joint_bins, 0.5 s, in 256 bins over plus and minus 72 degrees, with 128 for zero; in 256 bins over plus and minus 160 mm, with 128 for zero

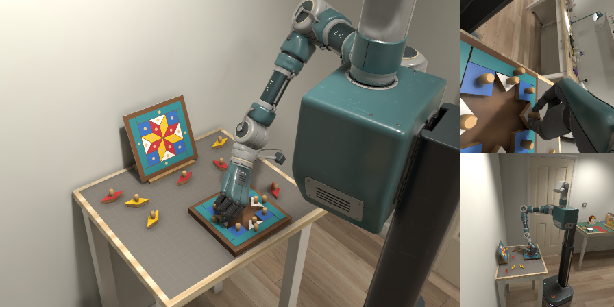R joints 89 39 -144 108 -13 14 22, 361 -48 43, 33 32 -89, -69 72 0, 3, tips 15 33 124, 16 57 126, 6 45 65, -10 42 58, -21 41 53. Torso joints 819. Camera -163 673 923, 46 -65 -61, -80 -60 3

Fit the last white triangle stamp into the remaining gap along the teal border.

126 127 129 126 128 129 127 0 128 128 128 128 128 128 128 128 128 128 128 128 128 128 128 128
